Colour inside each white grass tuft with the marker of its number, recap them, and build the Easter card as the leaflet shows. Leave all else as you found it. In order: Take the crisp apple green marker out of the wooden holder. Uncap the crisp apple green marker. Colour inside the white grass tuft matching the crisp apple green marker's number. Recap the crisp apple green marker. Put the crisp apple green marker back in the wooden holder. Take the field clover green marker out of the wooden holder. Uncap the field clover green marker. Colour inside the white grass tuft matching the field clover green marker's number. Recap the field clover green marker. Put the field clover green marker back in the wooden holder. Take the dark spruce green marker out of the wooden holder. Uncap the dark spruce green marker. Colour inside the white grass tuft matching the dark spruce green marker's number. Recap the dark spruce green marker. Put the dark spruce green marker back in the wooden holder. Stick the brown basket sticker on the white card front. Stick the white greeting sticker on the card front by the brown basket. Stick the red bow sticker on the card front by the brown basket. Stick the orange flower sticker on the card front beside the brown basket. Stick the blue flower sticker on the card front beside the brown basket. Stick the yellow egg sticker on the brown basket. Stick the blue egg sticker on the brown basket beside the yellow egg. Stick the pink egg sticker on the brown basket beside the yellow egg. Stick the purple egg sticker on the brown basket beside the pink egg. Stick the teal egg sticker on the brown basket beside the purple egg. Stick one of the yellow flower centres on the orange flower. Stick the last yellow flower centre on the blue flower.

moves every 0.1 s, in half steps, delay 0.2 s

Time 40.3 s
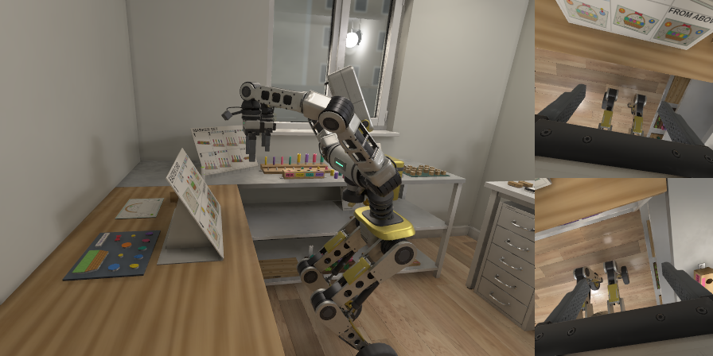C517 R500567592500600500486500599110e556517637 L485557497500600500486500599110e548515464

hold
R500496500 L500496500
R500486500e500486500 L500486500e500486500
R500470500e500468500 L500470500e500468500
R500458500e500458500 L500458500e500458500
R500450500e502456498 L500450500e500458502
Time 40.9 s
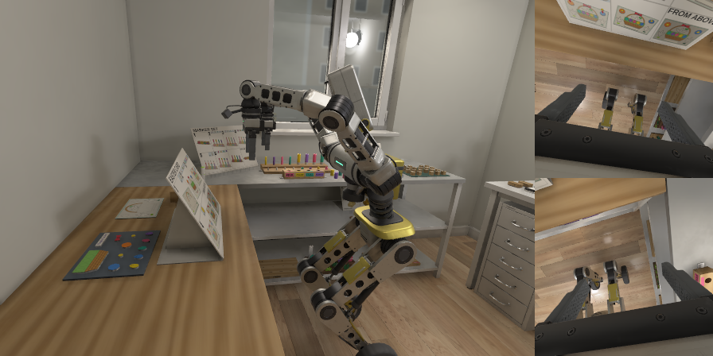C517 R499564592500600500486500599110e556513637 L485553497500600500486500599110e548512465

R500450500e502456498 L500450500e499458504
R500456500e500458500 L500456500e500458502
R500460500e500460500 L500460500e500458500
R500462500e500460500 L500462500e500460498
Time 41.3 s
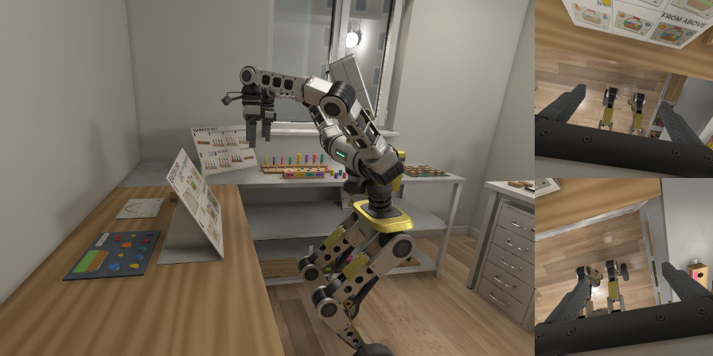C517 R500553592500600500486500599110e556504637 L485542497500600500486500599110e548503465

R500458500e500460500 L500458500e500460500
R500460500e500460500 L500460500e500460500
R500462500e500460500 L500462500e500460498
R500460500e500460500 L500462500e500460498
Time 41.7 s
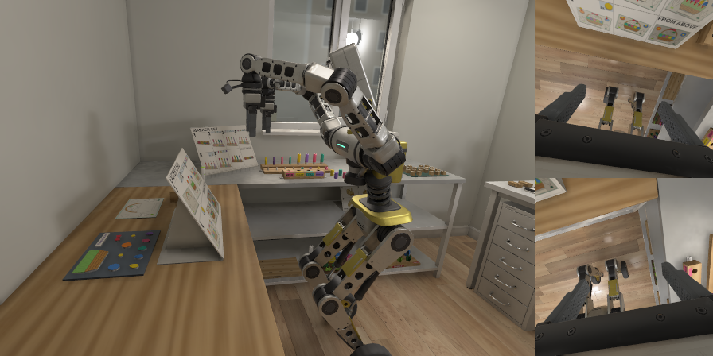C517 R500544592500600500486500599110e556495637 L485534497500600500486500599110e548494465

R500460500e500460500 L500462500e500460500
R500468500e498462502 L500468500e500460498
R500484500e498474502 L500482500e501470496
R500496500
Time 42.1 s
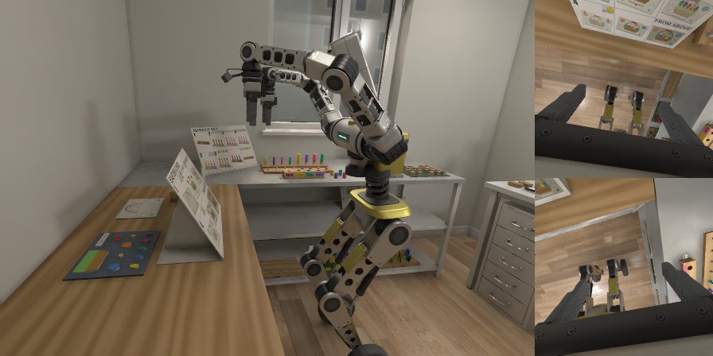C517 R500536592500600500486500599110e556486637 L485526497500600500486500599110e548485465

hold
hold
hold
hold
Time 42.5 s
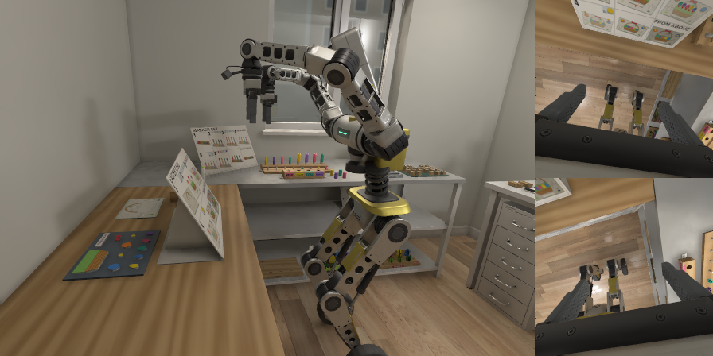C517 R500536592500600500486500599110e556485637 L485525497500600500486500599110e548484464

hold
R501498504
R501496508500502502500
R503496516500506502500
R504494522500506502500e518500511
R503494528499508504500e522500512
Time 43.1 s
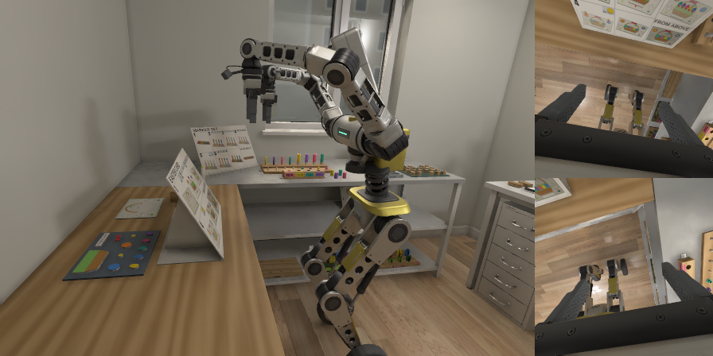C517 R500535593499600500487500599110e557486638 L485525497500600500486500599110e548484465

R505492532499510506500e527504516
R506492537499512506500e530506519
R509492543499512504500e532508521
R512494545497512505500e537512524
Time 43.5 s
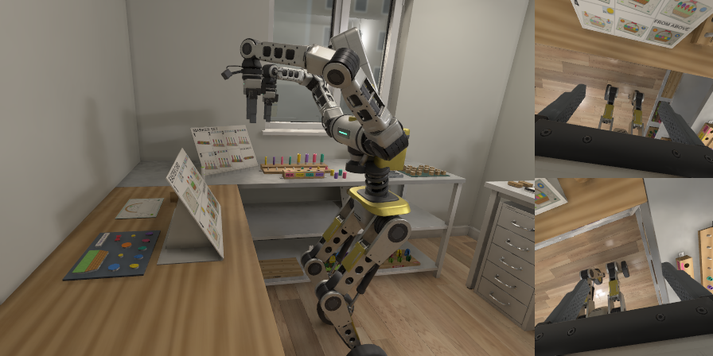C517 R501534599496600500494500600110e562486642 L485525497500600500486500599110e548483464

R514496546497514507500e539516526
R514496550495514507500e541520528
R518500550495514505500e541524528
R520504547493514505500e541528528
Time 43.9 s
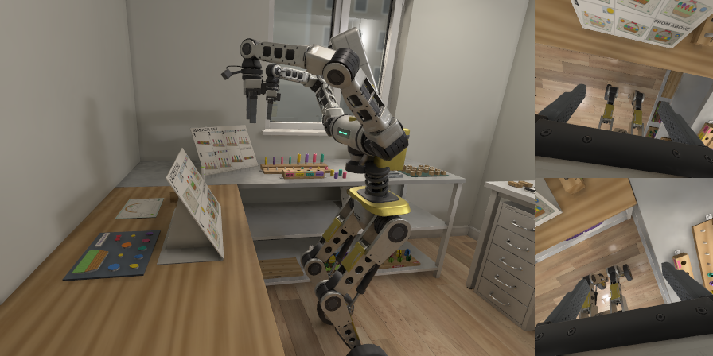C517 R503533609491600498504503600110e571490647 L485525497500600500486500599110e548483464

R520508545493514505500e539532528
R519512541491512506500e537538528
R518516537488512504500e533542529
R517520532488510504500e529546528
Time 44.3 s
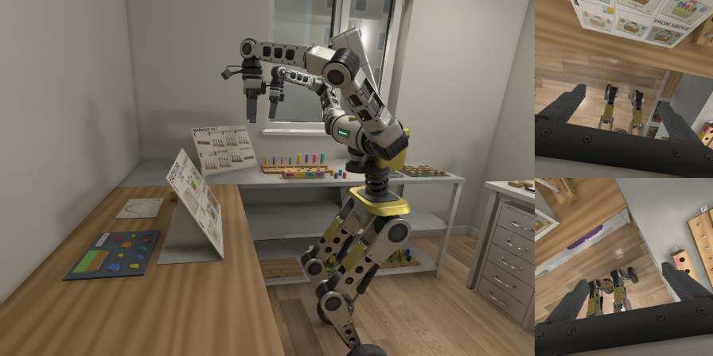C517 R508534619487599493514509599110e580497654 L485525497500600500486500599110e548484464

R516526524488508504500
R513528516488504502500
R510530509488502502500e510554521
R506530499488500502500e501558520
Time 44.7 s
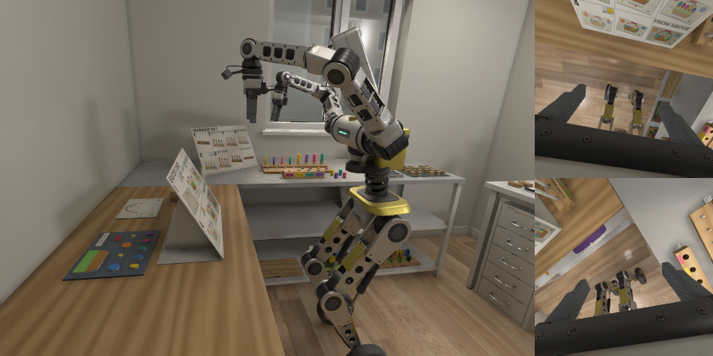C517 R511539626483597485520519596110e585508660 L485525497500600500486500599110e548483464

R505530491488496502500e497560519
R499528484490494504500e490556516
R496526476490492504500e486552512
R493524471492490503500e475548508
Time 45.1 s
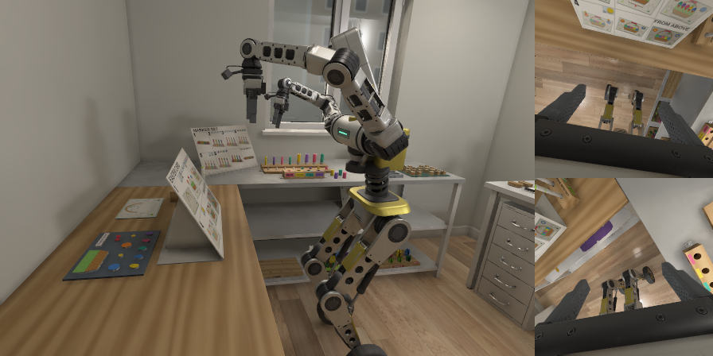C517 R512545625481595475518528594110e585521664 L485525497500600500486500599110e548483464

R492520465494488503500e466544506
R491516461497486505500e464538504
R491512459499486506500e464530502
R491508457501484506500e459524499
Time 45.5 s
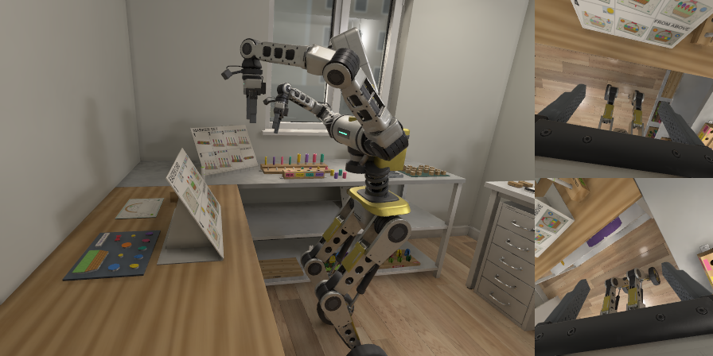C517 R511550618481593469510533594110e579530665 L485525497500600500486500599110e548483465

R490504455503484506500e457516497
R491502457505484507500
R493500459507484507500
R493496461510484509500e460500490
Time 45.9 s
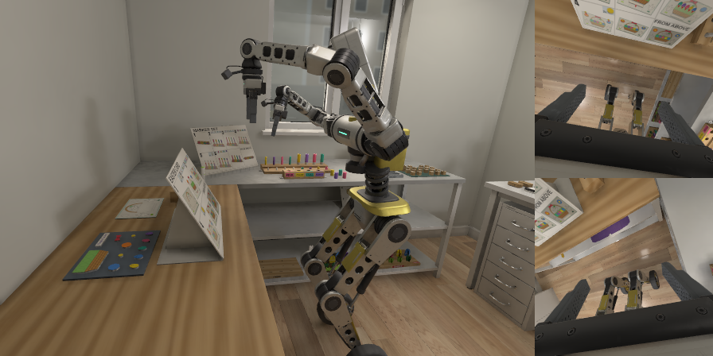C517 R509552609480593468497532595110e570534664 L485525497500600500486500599110e548484465

R494494464510486509500e464490492 Le500496498
R496494466512486508500e468488489
R497492470512486510500e468482489 Le500506500
R496492474512488508500e474482490
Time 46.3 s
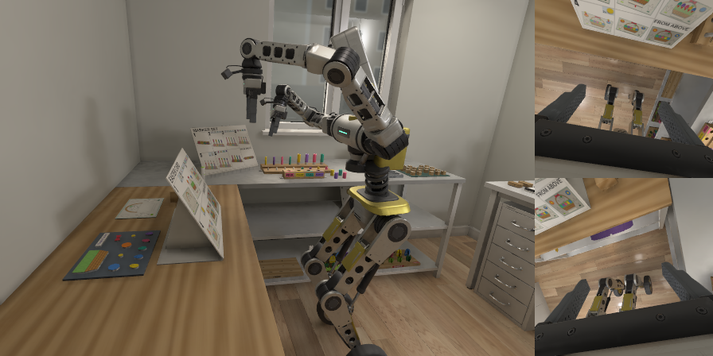C517 R507551601478594472485525596110e562533662 L485525497500600500486500599110e548483464

R496490478512492508500e476480490
R499492480513492508500e478480491
R499492484512492508500e484478490
R500492488511494506500e487480492
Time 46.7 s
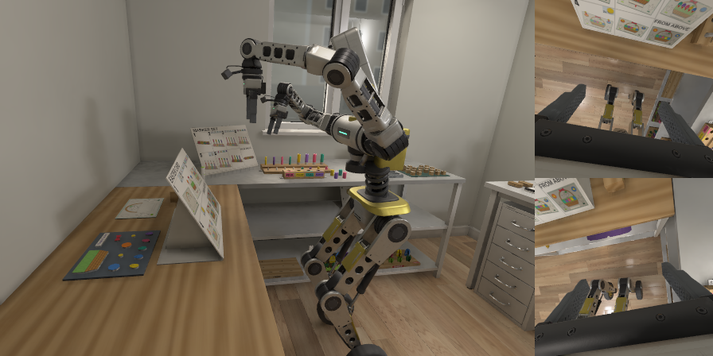C517 R507549595474594479476514596110e556529660 L485525497500600500486500599110e548484464

R499492492509496507500e491482493
R499494494509496507500e495484497
R499496494507496505500
R499496494507498503500
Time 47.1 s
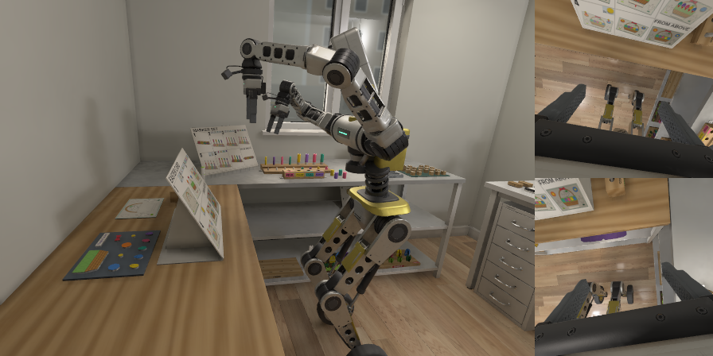C517 R506547593470594486471505596110e554525659 L485525497500600500486500599110e548484464

hold
R500498498502498502500
hold
hold
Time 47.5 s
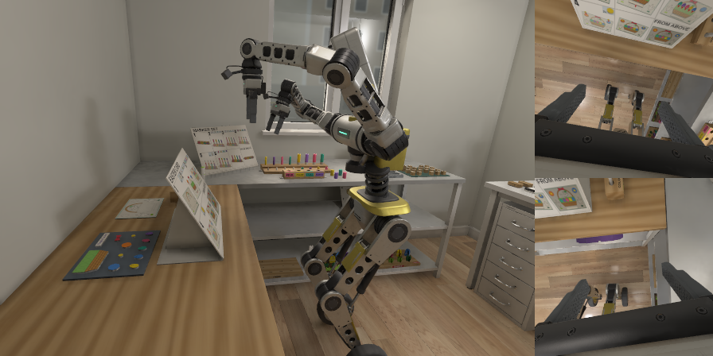C517 R506547592468594489470501595110e553523658 L485525497500600500486500599110e548484464

hold
B501500493
B504500482
R500500502 B507500469
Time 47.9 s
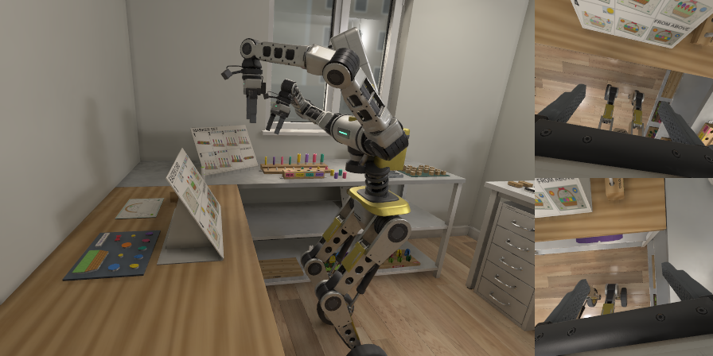C517 R507547592468594490469500595110e553523658 L485525497500600500487500599110e548484465

R500500502500502500500 L498500502 B509500458
R500500502 L498500502 B511499447
B512499438
B514499431
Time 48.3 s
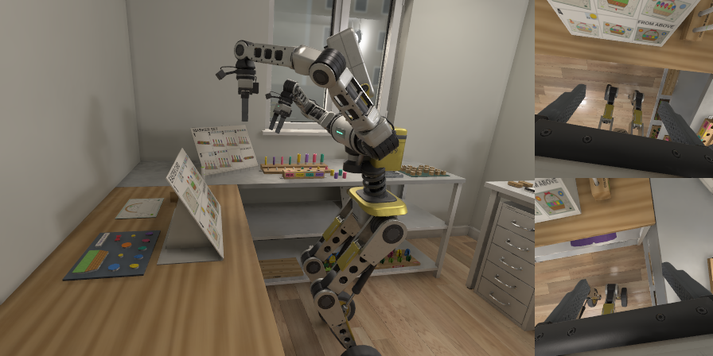C517 R511547603466594494482500598110e565523663 L477525512500600500499500600110e536484472

R501500502 L501500502 B515499426
B516499424
B516499424
B515499425
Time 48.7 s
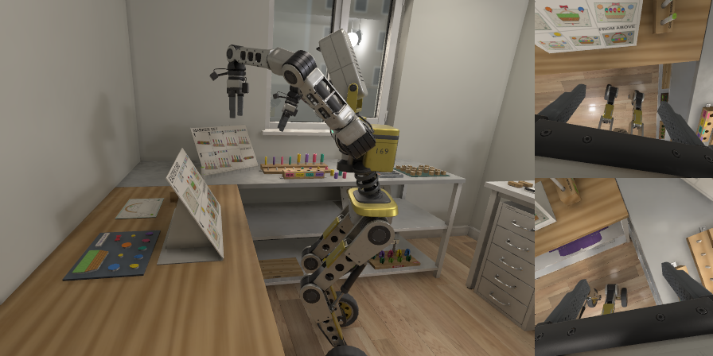C517 R521547622466594501504500600110e587523668 L468525540500600500521500598110e517484488

B514499429
B513499436
B511499445
R499500499 B509500454
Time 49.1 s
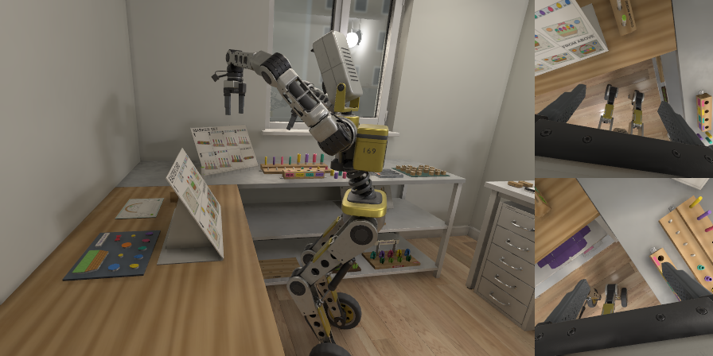C517 R534547637467594508525500597110e609523668 L466525568500600500541500591110e502484507

B507500465
L500500497 B505500478
R499500499
L498500496 B505500506
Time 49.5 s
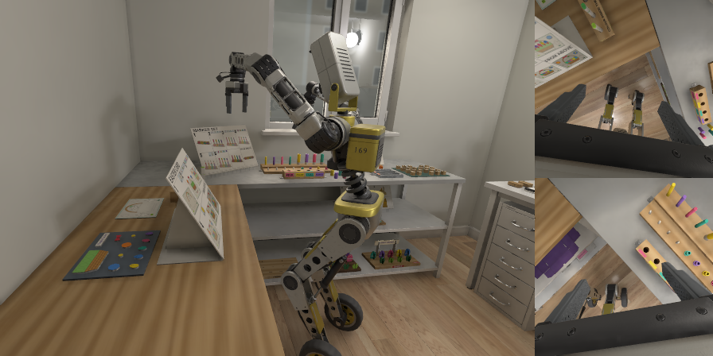C517 R542547644468594512536500593110e620523666 L467525583500600500551500586110e496484518

B514500523
R494500500 B526501539
B535502553
R494502500500498500500 L496502499 B542502562
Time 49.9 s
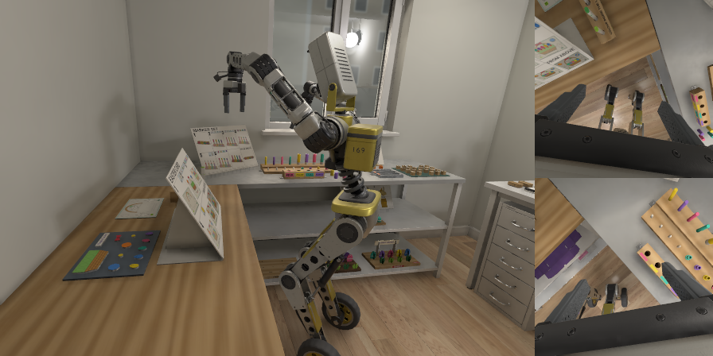C517 R531547644467594510530500595110e607523671 L460525578500600500546500589110e492483515

B545502568
B544503568
B540503562
B534502552
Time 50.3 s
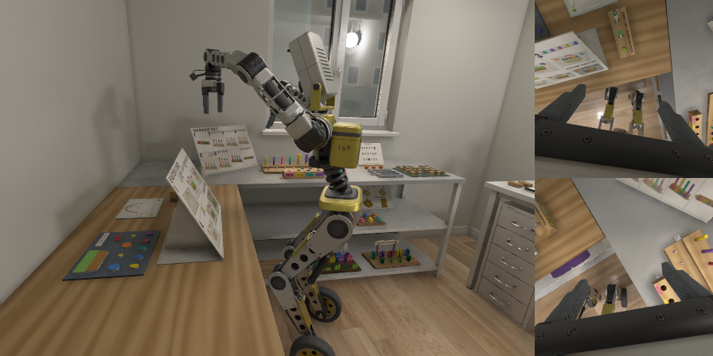C517 R495547640466594503510500600110e564523681 L437525561500600500527500596110e482483505

B526501540
B515500524
R504498500 L503498501 B505500509
R507498501 L504498505 B499500506
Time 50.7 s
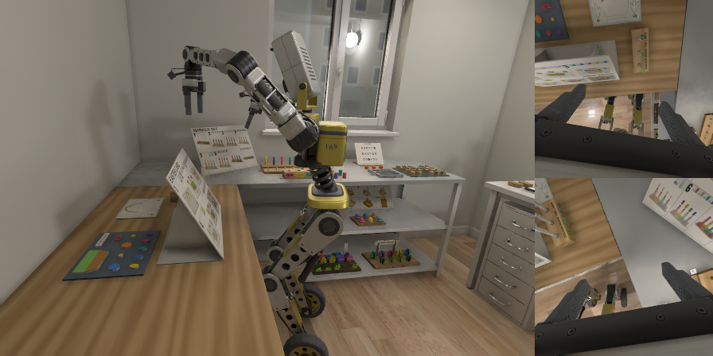C517 R472547633466594499497500600110e536523683 L425525547500600500515500599110e477484498

B498500514
B500500525
L497500495 B501500535
R497500499 B501500544
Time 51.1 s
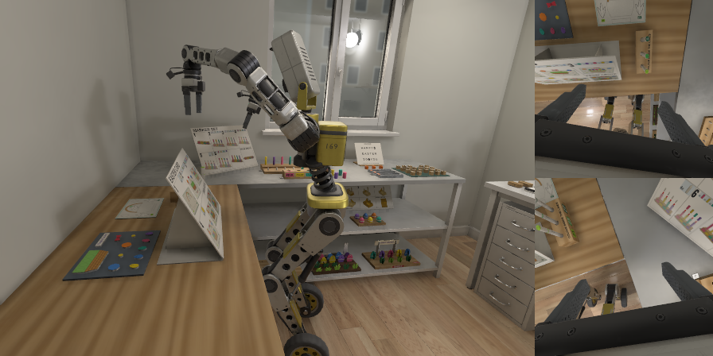C517 R470547630466594497493500600110e531523682 L426525543500600500511500599110e479484496

B500500552
B500500558
R499500498 B500500564
B500500570
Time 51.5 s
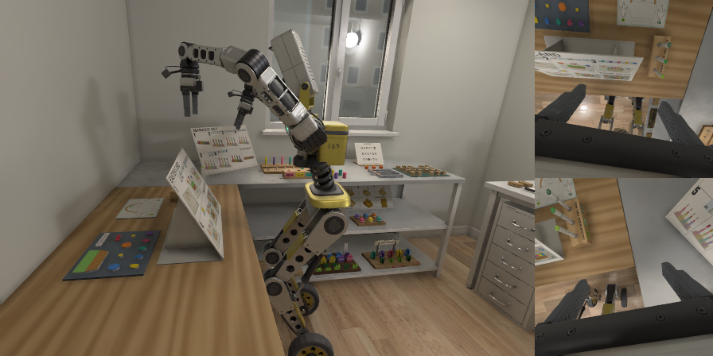C517 R459547617466594492478500598110e512523678 L429525524500600500496500600110e489484486

B500500575
L502500498 B500500578
B500500580
B500500581
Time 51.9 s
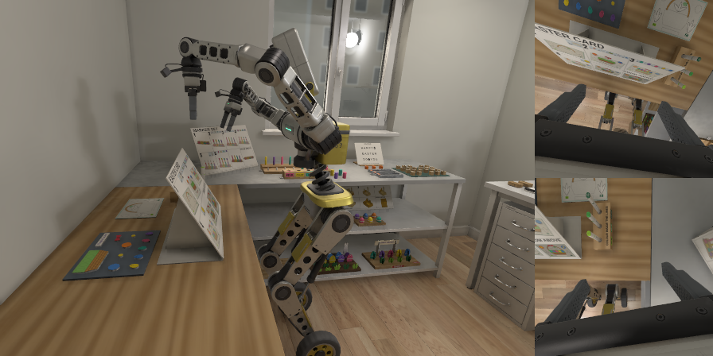C517 R447547595469594485457500590110e485523666 L439525498500600500474500597110e506484474

B500500581
B500500580
B500500578
B500500575
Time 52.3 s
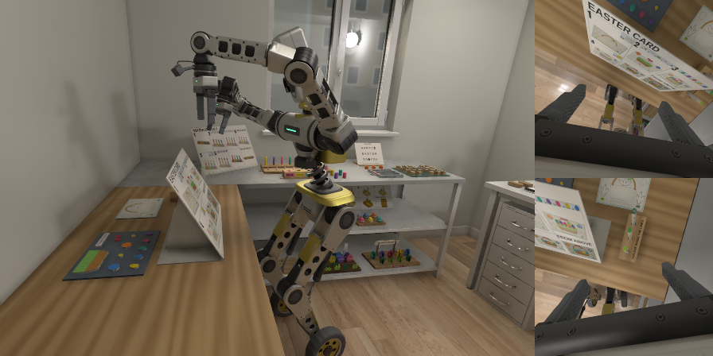C517 R440547569474594478436500577110e459523647 L456525473500600500451500587110e526484465

B500500570
B500500565
B500500559
L499500502 B500500552
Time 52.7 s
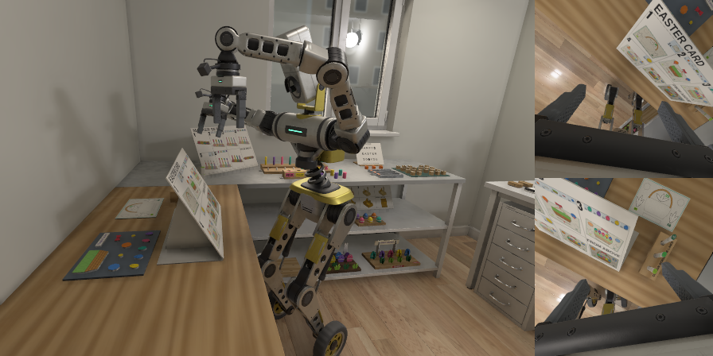C517 R440547545479594473421500562110e441523626 L475525454500600500434500575110e546484462

B500500544
R499500502 L497500501 B500500535
B500500526
R499500502 B500500517
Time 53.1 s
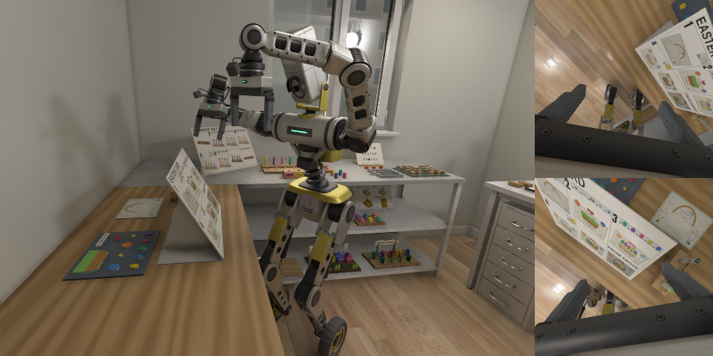C517 R442547530483594470414500550110e432523610 L489525445500600500424500565110e558484463

R499500502 L499500502 B500500508
hold
hold
hold
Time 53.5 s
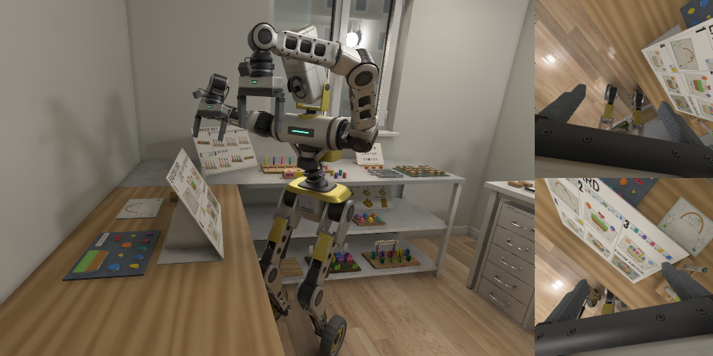C517 R443547527484594470412500548110e431523607 L493525443500600500422500563110e561484463

hold
E495502
E474509
E442521
E409532
E386541
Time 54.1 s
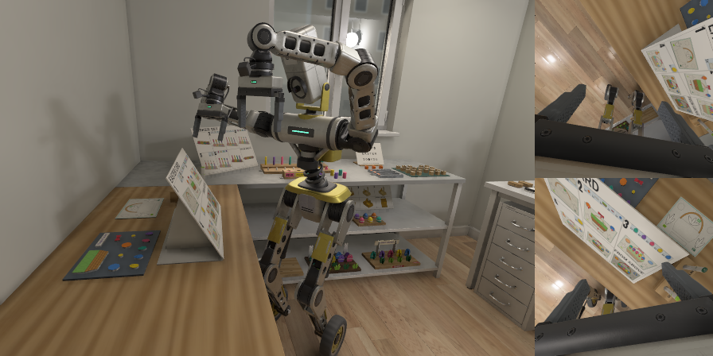C517 R443547527484594470412500548110e431523607 L493525443500600500422500563110e561484463

E381542
E394538
E424527
hold
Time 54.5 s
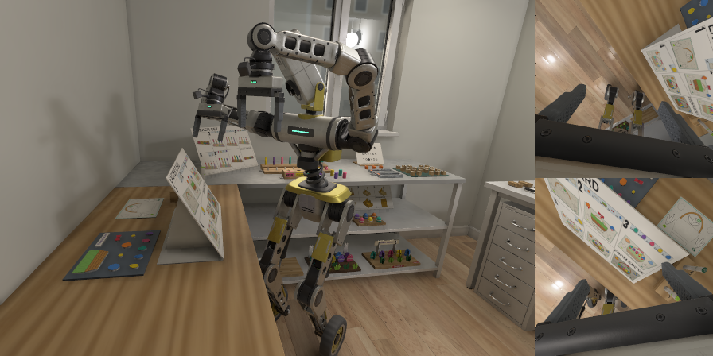C517 R443547527484594470412500548110e431523607 L493525443500600500422500563110e561484463

hold
hold
hold
hold
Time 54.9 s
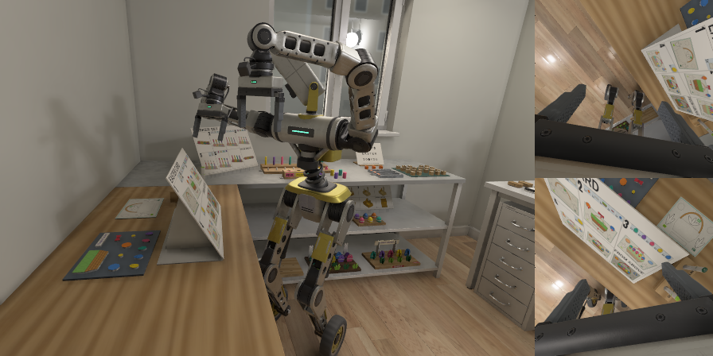C517 R443547527484594470412500548110e431523607 L493525443500600500422500563110e561484463

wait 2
R493510511502504498500 L495506509504496501500
R487522526504508497460 L490512519508492503475
R478538547505516495460 L484520534517486504500
R470552564507522493460 L480526547523480507460
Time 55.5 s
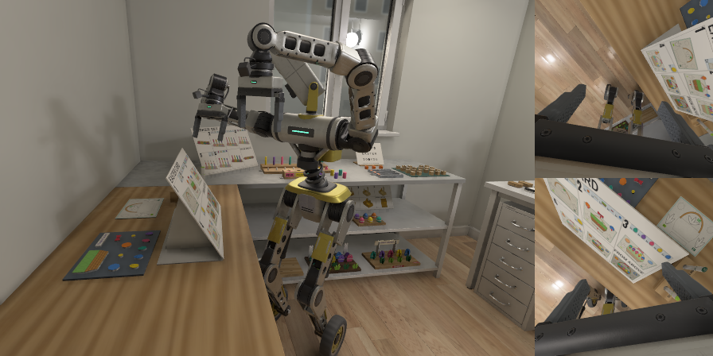C517 R442548528484594471413500549110e432525609 L492526445499600502421498561107e561484463

R468560575509524491460 L475532556525478509460
R468562581511524490467 L473532558525478509479
R471562583511526490500 L473532558527476508500e509508489
R475562582511526492500 L473532558528476510500e509506489
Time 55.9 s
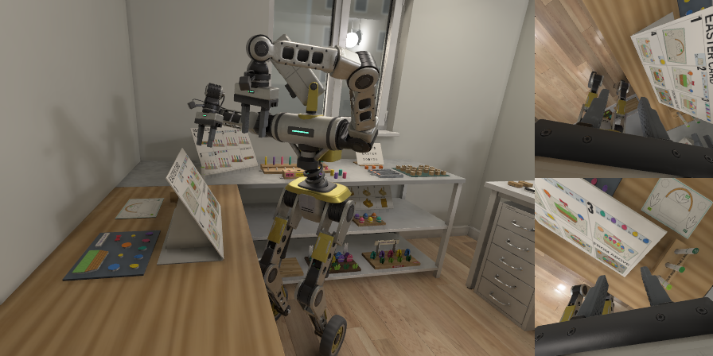C517 R435559543485597478422502562032e438535623 L487532455493598518413485548034e562486460

R482562579509526493500 L471532558528476510500
R487560572509524495500 L471532556527476508500
R493546553508518497500e541526533 L471532556527476508500
R497532535506512497500 L473530556530476510500
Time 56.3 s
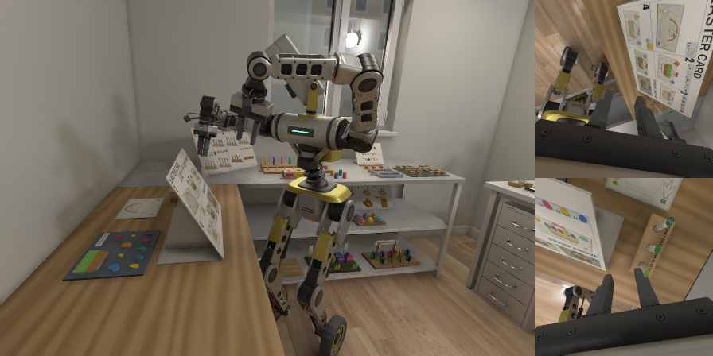C517 R431573560488599488436502577032e450543635 L481539468482592535408471527034e563489457

R498516516 L473530556530476510500
L471530554527476508500
L471530554527476508500e500516488
L471530554528476510500e498516488
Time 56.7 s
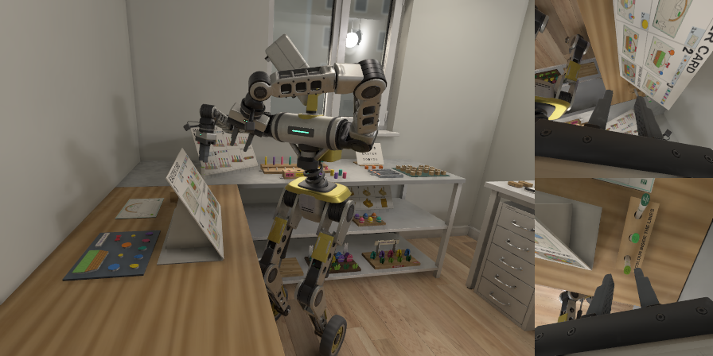C517 R430579567489599492442500581032e454546638 L475546480468581549407462503034e564493453

L473530554528476510500
L473530554527476508500
L471530552527476508500
R500500500500502500500 L471528552528476510500
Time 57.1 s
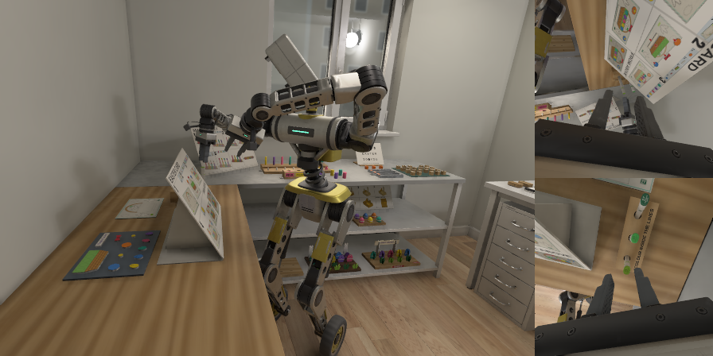C517 R430579567489599492441500581032e454546638 L469552492453567557412458478034e563497450

L471528552528476510500
L470528550526476511500
L470530550527476508500
L472530550527476508500
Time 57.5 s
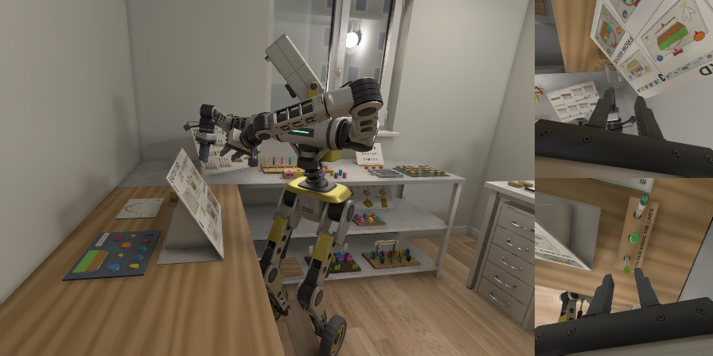C517 R430579566489599492442500582032e454545638 L463559504439552560421459454034e559506446

L472528550528476510500
L472528550528476510500
L472530548527476508500
L472528548527476508500
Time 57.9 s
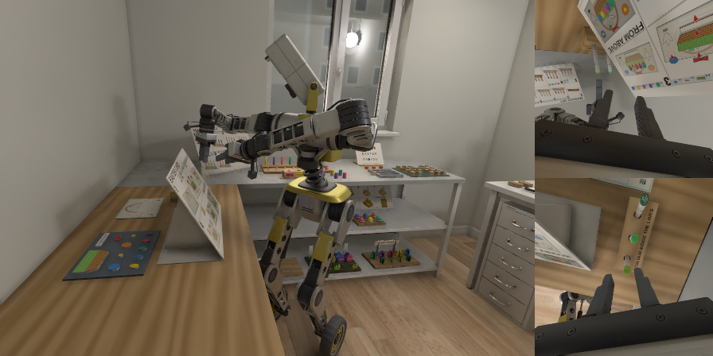C517 R430579566489599492442500582032e454545638 L457565515425535557434467433034e551523444

L472528548528476510500e466624519
L472530548528474510500e470632530
L474530546527474508500e474630544
L474530546527476508500
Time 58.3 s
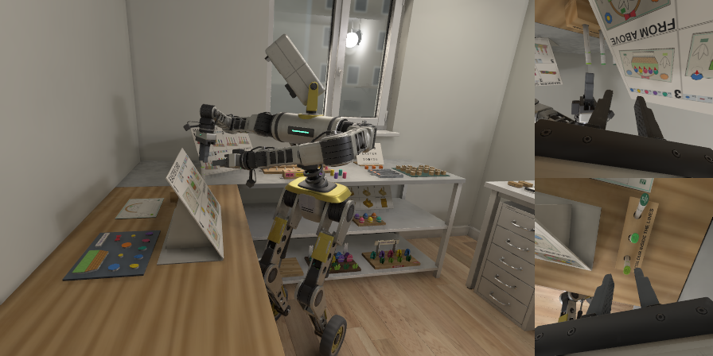C517 R430579566489599492442500582032e454546638 L451571525414519548449478417034e544548448

L476530546525478509500
L477528541523478509500
L484520530519484506500
L490514519513490504500
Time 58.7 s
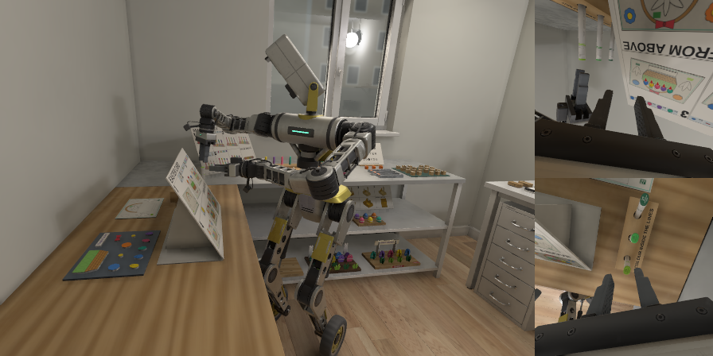C517 R430579566489599492442500582032e454546637 L445578535406505534466493406034e540573461

L495506509
L499502504
L500500500500500500500
hold
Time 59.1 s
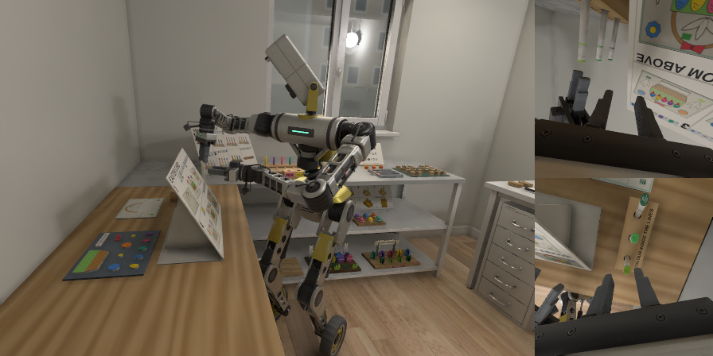C517 R430579566489599492442500582032e454546637 L443580539404500528472500404034e540579467

R500502500
R498510502
R497522504
R497544504
R496562503
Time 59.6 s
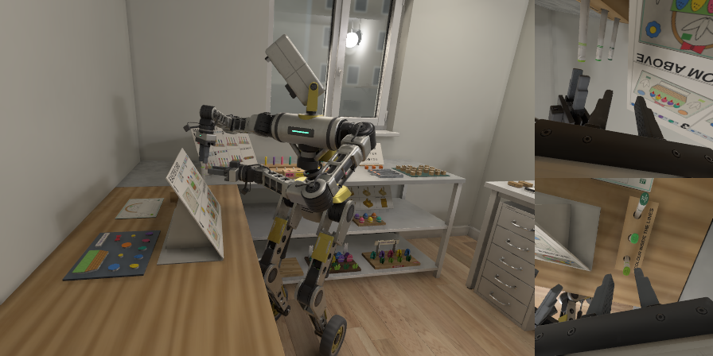C517 R430581567489599492442500582032e455546638 L443580539404500528472500404034e540579467

R498572502
R500574500e511504509
R500564500
R500550500
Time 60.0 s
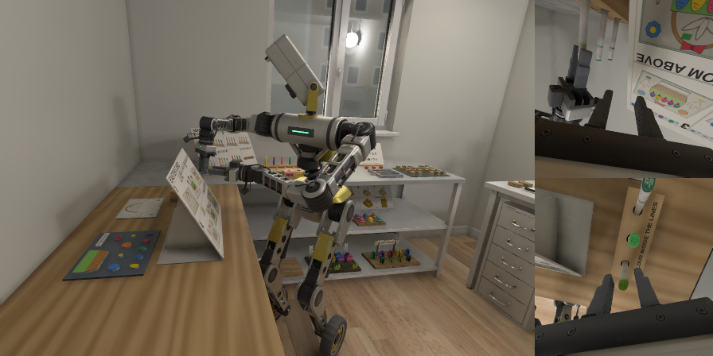C517 R429596567489599492442500581032e458546640 L443580539404500528472500404034e540579467

R500532500
R500516500
R500506500
hold
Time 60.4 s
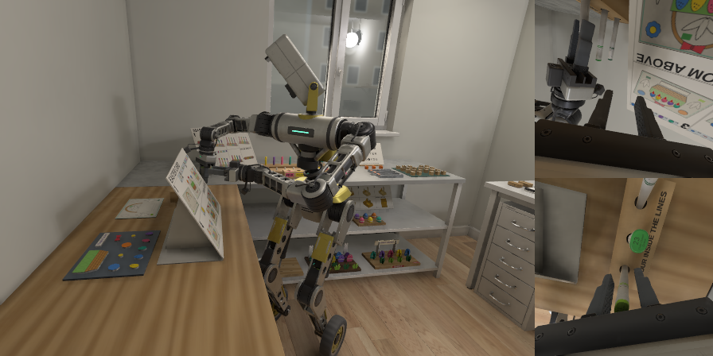C517 R429604567489599492442500582032e458545640 L443580539404500528472500404034e540579467

hold
R500500500500500500468
hold
hold
hold
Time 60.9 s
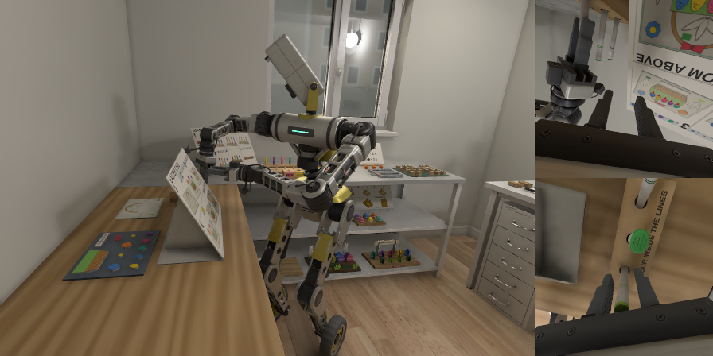C517 R429604567489599492442500582012e458545640 L443580539404500528472500404034e540579467

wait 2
R500492500
R500480500
R500462500
R500446500
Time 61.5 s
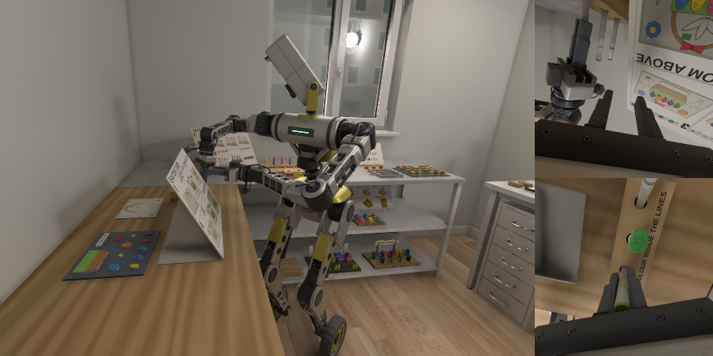C517 R429602567489599492442500582013e458545640 L443580539404500528472500404034e540579467

R502432498500498500500e493504493
R501426494500494500500e487508490
R506426483500486498500
R510430472501480496500
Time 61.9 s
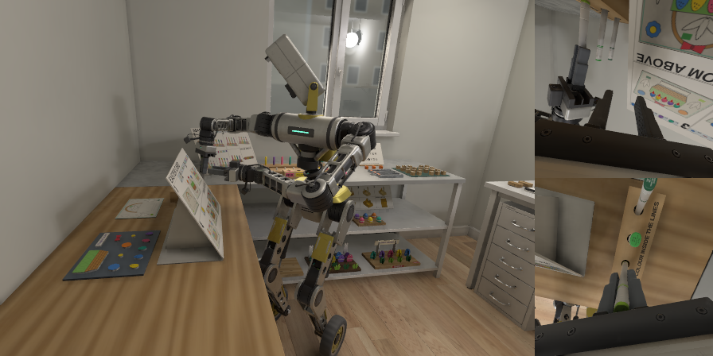C517 R429588567489599492441500580013e457546639 L443580539404500528472500404034e540579467

R515432462502474498500 L500500500
R522430455500468498500
R528430452500464500500
R532430449500464500500
